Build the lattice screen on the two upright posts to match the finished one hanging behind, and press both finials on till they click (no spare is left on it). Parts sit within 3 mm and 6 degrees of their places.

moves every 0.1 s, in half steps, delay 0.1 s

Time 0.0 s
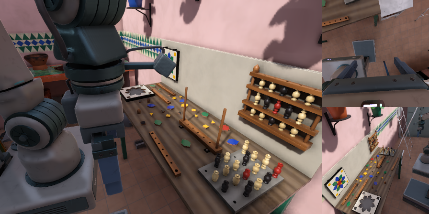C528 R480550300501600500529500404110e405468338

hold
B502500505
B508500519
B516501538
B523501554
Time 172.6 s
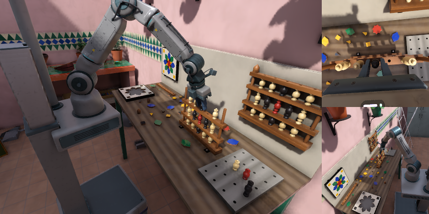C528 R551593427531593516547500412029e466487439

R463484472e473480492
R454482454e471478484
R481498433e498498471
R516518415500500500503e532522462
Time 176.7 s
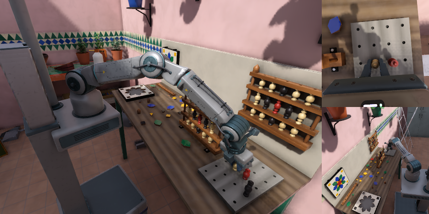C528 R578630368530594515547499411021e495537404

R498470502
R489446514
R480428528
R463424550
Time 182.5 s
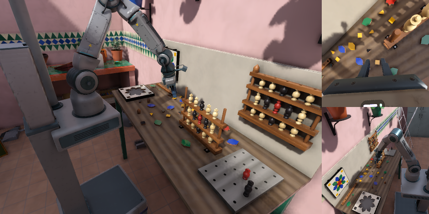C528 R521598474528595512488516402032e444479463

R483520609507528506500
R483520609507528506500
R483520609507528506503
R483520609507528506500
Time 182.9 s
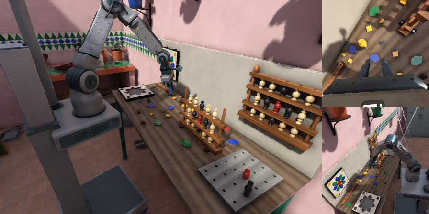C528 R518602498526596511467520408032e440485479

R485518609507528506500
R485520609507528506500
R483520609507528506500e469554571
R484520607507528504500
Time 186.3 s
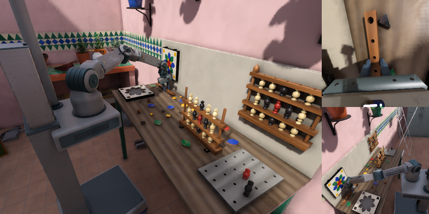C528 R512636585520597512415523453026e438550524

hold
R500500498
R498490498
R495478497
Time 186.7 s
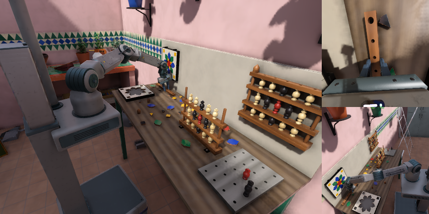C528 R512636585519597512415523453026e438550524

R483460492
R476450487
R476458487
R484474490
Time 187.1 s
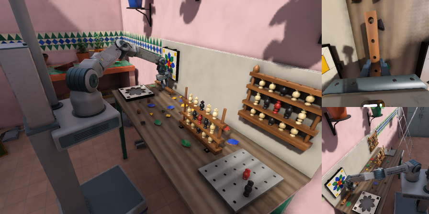C528 R508628583519597512415523453026e434542524

R491488494
hold
hold
hold
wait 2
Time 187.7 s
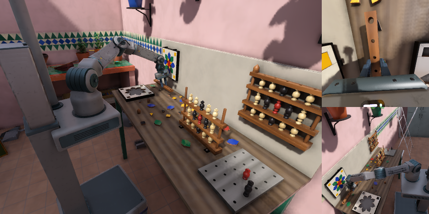C528 R507625582519597511415523453026e431538523

R496490491
R492480478
R487464454
R486452432
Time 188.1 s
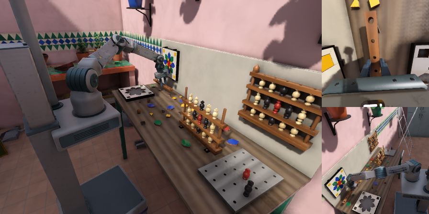C528 R506623578519597512415523453026e429535523

R490446412497500504500e471422472
R496448401497500505500
R503454398497502505500
R510454396495502505500
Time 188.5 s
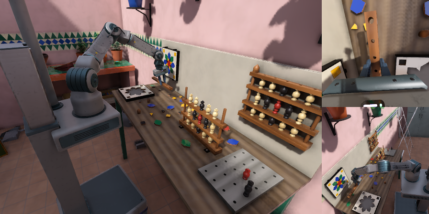C528 R504612560517598511414520453026e424518517

R512454394495500505500
R509456396496500507500
R509456396497500505500
R511456396497500505500e505452456
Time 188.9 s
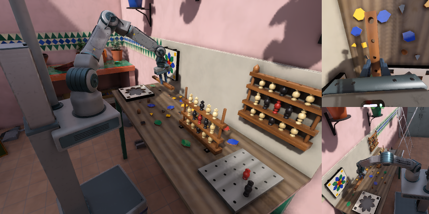C528 R506602537513599508413516453026e425504507

R511456396497502505500
R509456396495502505500
R509456396495500505500
R509456398497500505500
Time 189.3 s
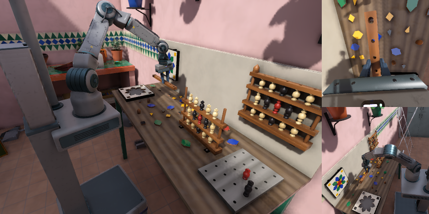C528 R508593514510599506413512453026e426494497

R511456396497500505500
R509456396497500505500
R509456398496502507500
R509456398497502505500e508476461
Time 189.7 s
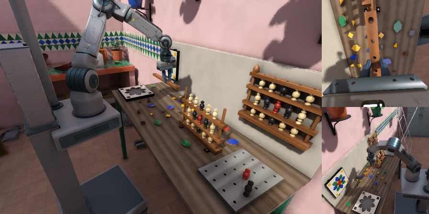C528 R510584492506600504412507452026e428485486

R509458398495500505500e508480461
R511458398495500505500e512482460
R518462395497500505500e522488464
R526468395497500505500
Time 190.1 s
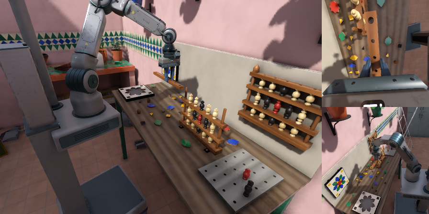C528 R512574470502600501412503453026e430480476

R535480399
R547490402
R557502404
R562508409
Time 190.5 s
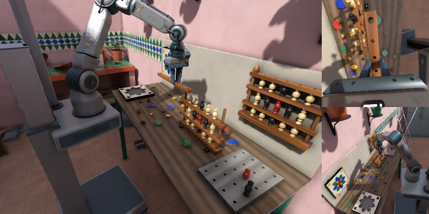C528 R522571445500600500412500453026e444482469

R560510417500500500500
R554510426
R540508445e552526486
R523504466
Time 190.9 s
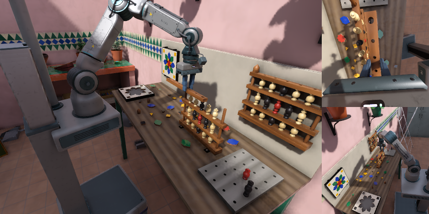C528 R533573430500600500412500453026e456486466

R511500486
hold
hold
hold
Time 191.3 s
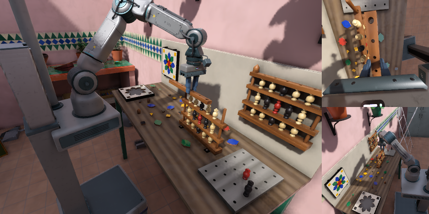C528 R535573427500600500412500453026e460489465

hold
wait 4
R511500496
R524502491
R542502486502500500500
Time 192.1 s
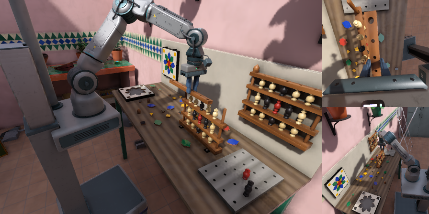C528 R537573427500600500412500453026e461489465

R553502482
R559502480
R557504481502502498500
R546502485
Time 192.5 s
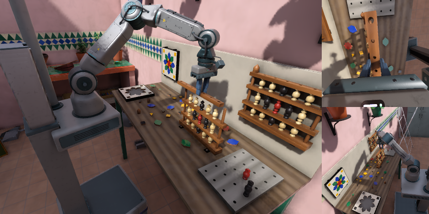C528 R548574423500600501412500453026e470495461

R531502490
R513506495
R504508499
R500510500
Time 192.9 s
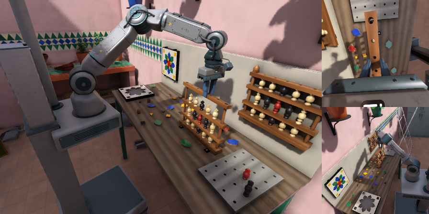C528 R554575421501600501411501453026e476500458

R500512500
R500514502
R498516502
R498522502
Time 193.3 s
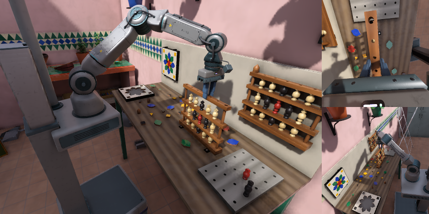C528 R554577421501600501411502454025e476501458

R500526500
R500534500
R500540500
R502546500
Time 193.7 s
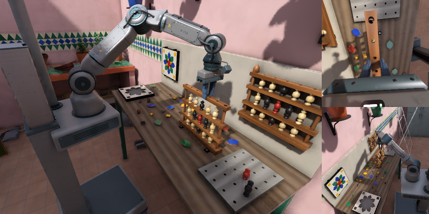C528 R553578421502600502411503454026e476500458

R502546500
R500526498
hold
hold
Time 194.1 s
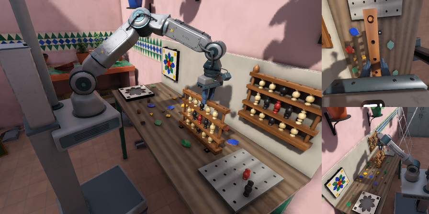C528 R554584421501600502412502453025e478503459

hold
R498500498498502500511
hold
hold
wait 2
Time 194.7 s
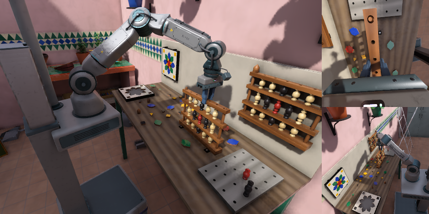C528 R554584421500600502412501453030e478503459

hold
R500492502
R500480500e497498505
R493462496
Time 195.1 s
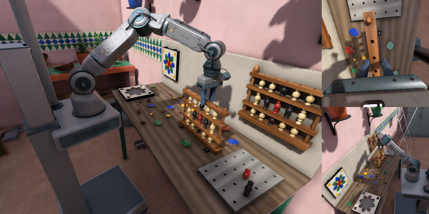C528 R554584421501600501411501454036e478502459

R480446490498498500500
R455452489496500497500
R425480499493500496500
R412510522491500496500
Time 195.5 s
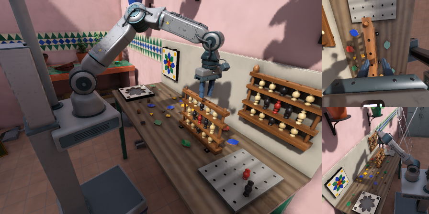C528 R549574419502600500412502453036e472497460

R420530549491500496500
R431542565491500496500
R436546570492500498500e440488553
R436546572492500498500
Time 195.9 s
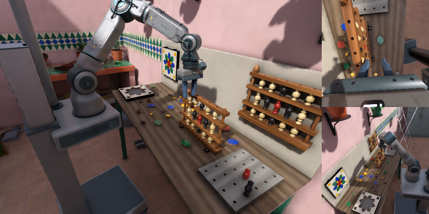C528 R532580428505600494412502453036e456488468

R436546570493500496500
R435544568493500496503
R431542567493500496500
R429544567493500496500
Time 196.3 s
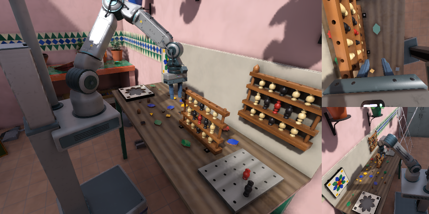C528 R518590443508599488412501453039e443486478

R428544563493500496500
R426544560493500496500
R426542560493500496500
R424542560492500498500e437520548
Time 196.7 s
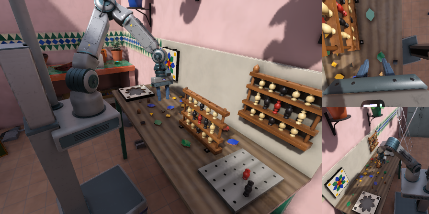C528 R502599457511598483412501453039e430486486

R424542560492500498500e434524550
R424542560493500496500e431526545
R423542557493500496500e428528542
R425544558493500496500e426534540
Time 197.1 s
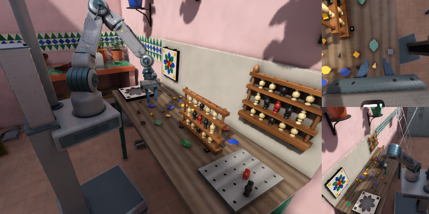C528 R486609471513596477412500453039e416491497

R424544560495500497500e423540537
R427544556495500497500e424542533
R434542550495500497500
R451538539496500499500
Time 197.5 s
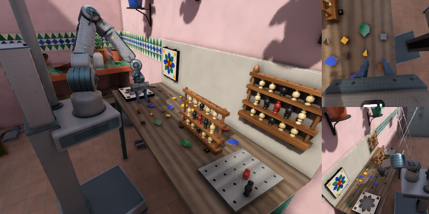C528 R469618483516595472412500453039e399500505

R468528524
R483518511
hold
hold
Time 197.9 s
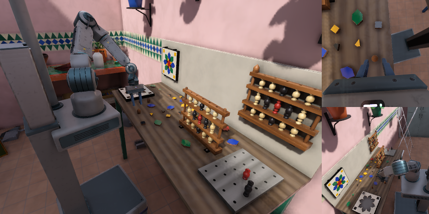C528 R461625489516594470412500453039e392505508

R500500500
hold
hold
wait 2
R502510502
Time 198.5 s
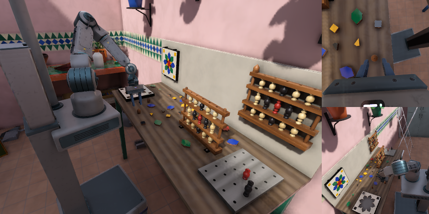C528 R461625489516594470412500453039e392505508

R504524503
R509540496
R511552488
R509546488
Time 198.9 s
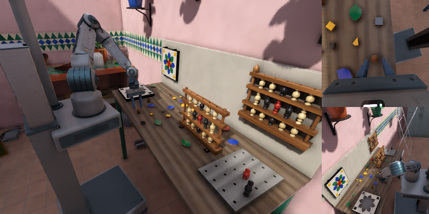C528 R462631489516594470412500453039e396508511

R504530491
R501512494
hold
R500500500
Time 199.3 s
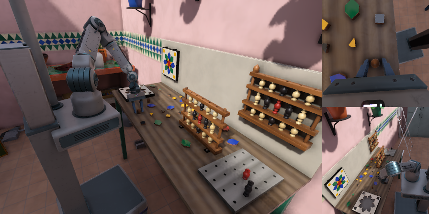C528 R463637487516594470412500453039e402511514

R500500500500500500461
hold
hold
hold
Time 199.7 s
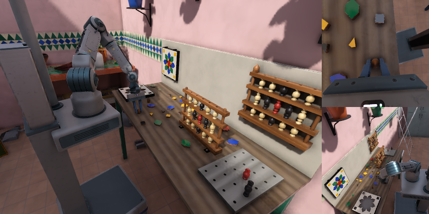C528 R463637487516594470412500453024e403511514

R500498500
R500486502
R502472502500496500500
R515452489500488500500
R532438472500480500500
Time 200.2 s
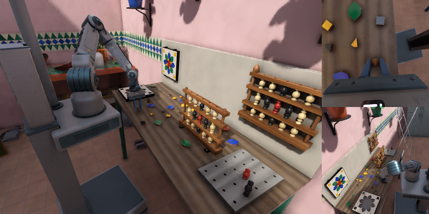C528 R464633487517594470413500451024e401509513

R550436455500470500500
R562444446500464500500
R572450439500464500500
R577452434498466500500
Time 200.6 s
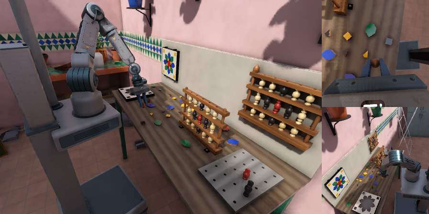C528 R475620477523594476426500432024e408496502

R577452434498468500500
R575452434500468500500
R577452434500468500500
R577454432500468500500
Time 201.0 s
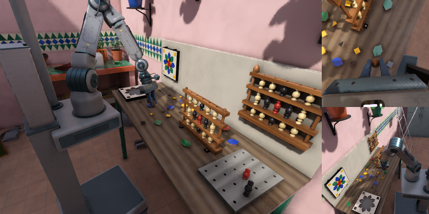C528 R492609463528594482445500416024e423484486

R577454434500466500500
R577454436500466500500
R577454434500468500500
R575454436500468500500
